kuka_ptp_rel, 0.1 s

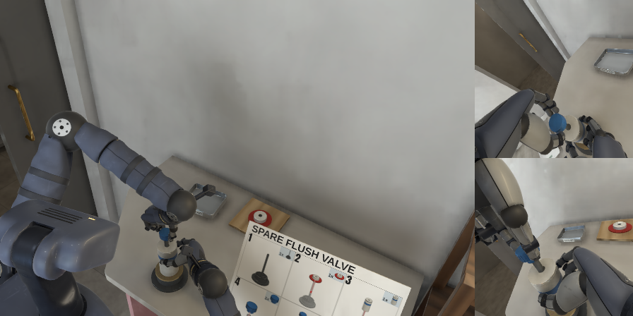R joints 27 22 -42 127 -138 60 -110, 414 83 113, -21 82 -53, 97 24 0, 32, tips 20 14 124, 15 78 125, 6 45 63, -10 43 56, -22 41 51. L joints 132 12 -115 112 114 -100 160, 410 90 207, 0 0 -100, -24 -97 0, 35, tips 15 -23 124, 24 -73 125, 7 -74 125, -10 -42 56, -22 -42 51. Torso joints 667. Base. Camera -128 -455 1078, 67 41 -63, 55 -84 4

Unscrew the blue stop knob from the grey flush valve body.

R: PTP_REL {A1 -0.06, A2 0.09, A3 0.04, A4 -0.05, A5 0.10, A6 -0.13, A7 -0.10}
R: GRIP(16.3)
R: SET_thumb({thumb_x -0.3, thumb_y -1.4, thumb_z 0.1})
R: SET_index({index_x -0.5, index_y 1.7, index_z 0.2})
L: PTP_REL {A1 0.81, A2 2.94, A3 0.51, A4 4.46, A5 -5.71, A6 3.90, A7 -8.45}
L: GRIP(45.6)
L: SET_ring({ring_x 0.0, ring_y 1.2, ring_z 1.2})
